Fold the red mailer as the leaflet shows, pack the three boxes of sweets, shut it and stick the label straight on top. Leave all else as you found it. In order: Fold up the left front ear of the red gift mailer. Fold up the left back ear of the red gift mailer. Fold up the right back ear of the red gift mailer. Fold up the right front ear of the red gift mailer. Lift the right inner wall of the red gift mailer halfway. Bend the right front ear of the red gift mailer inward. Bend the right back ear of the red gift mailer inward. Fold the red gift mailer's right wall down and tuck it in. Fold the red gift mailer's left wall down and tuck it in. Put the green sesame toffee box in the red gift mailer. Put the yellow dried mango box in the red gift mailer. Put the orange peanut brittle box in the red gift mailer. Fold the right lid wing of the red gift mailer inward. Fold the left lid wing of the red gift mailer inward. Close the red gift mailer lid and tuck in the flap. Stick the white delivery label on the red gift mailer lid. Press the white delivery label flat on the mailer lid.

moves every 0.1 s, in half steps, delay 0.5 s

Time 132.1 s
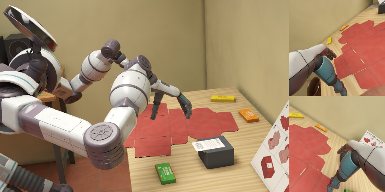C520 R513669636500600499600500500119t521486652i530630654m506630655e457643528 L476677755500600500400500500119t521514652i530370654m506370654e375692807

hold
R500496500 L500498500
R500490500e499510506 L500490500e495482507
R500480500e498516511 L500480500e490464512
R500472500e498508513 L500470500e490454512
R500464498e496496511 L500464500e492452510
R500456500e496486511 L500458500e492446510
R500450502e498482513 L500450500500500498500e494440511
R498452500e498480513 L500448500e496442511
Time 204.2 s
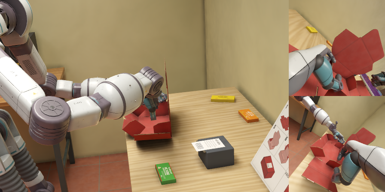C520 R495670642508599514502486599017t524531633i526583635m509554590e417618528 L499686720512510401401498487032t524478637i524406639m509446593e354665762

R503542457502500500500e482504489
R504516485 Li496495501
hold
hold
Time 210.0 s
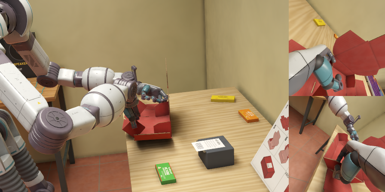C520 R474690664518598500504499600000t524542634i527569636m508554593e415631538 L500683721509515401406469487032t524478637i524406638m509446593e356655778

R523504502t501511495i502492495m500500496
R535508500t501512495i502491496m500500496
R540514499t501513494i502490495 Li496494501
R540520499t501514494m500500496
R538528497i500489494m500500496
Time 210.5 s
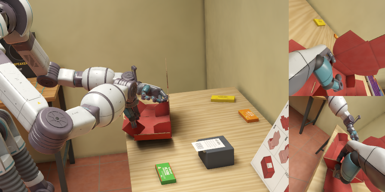C520 R474690664518598500504499600000t524544633i528564634m508554592e415631538 L500683721509515401406469487032t524478637i524406638m509446593e356655778

R534528498
R530530497m501500496
R522528498
R516522499m500500497 L500512498498500502500
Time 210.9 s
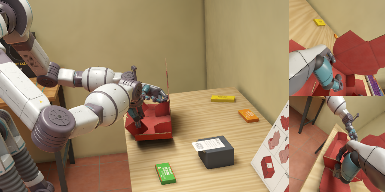C520 R480691664517598500504499600000t525545633i530564634m508555587e417630540 L500683721509515401406469487032t524478637i524405638m509446593e356655778

Rm500501497 L498516498499500492500
R504510499 L496520499499502482500
L496522499498502478500
L496522499498500478500
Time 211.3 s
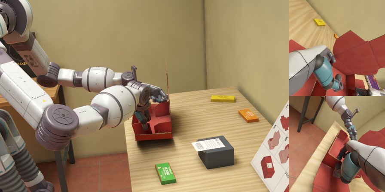C520 R487695663517599500504499600000t524545633i529564634m508555582e419631544 L500683721509515401406469487032t524478637i524406638m509446593e356655778

L498524498498500478500
L498524498497502480500e503524459
Le503512479
L500516500498500500500i497495501
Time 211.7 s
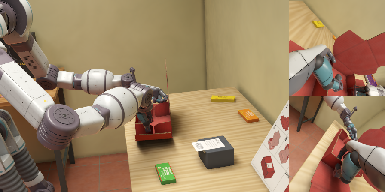C520 R489697663517599501504499600000t524546633i529564634m509556578e420632545 L499684721510514401403477487032t524478637i524406638m509446593e355658774

hold
Lt497501500i497496501
L500516500t496501500
Lt495501500
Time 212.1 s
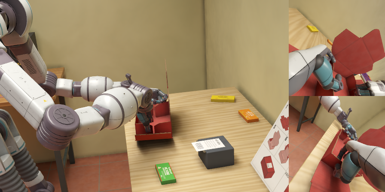C520 R489697663517598501504499600000t524546633i529564634m509556578e420632545 L499686720512511401401496488033t525478637i524405639m509446593e355665763

Li497496500
Lt495500500
Lt495500500
Lt494500500
Rt502510495i501492495
R502506500t501503499i500497499
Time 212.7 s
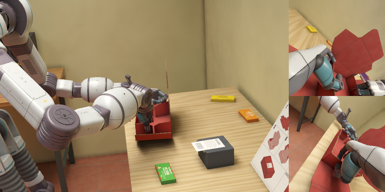C520 R489697663517598500504499600000t524546633i529564634m509556578e420632545 L499686720512510401401497488033t526478637i524405639m509446593e355665763

R502504500t500499500i499500500 Lt494501499
Ri499501500
R500496498i500500499e503490495
R502462500i501500500 Lt494501500i497496501
R506422497t500498500i500502500
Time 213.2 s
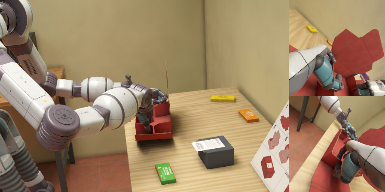C520 R489697663517598501504499600000t524546633i530564634m509556578e420632545 L499686720512511401401496488032t525478637i524405638m509446593e355665763

R506406487500498502500t500494500i499507500m500499502
R507412470503498504500t500490500i498514500m500499507 Lt493499500i497497500
R514436443510498508500t500489501i497514501m500501508
R518458418515498514500t500491502i497511501m500500507
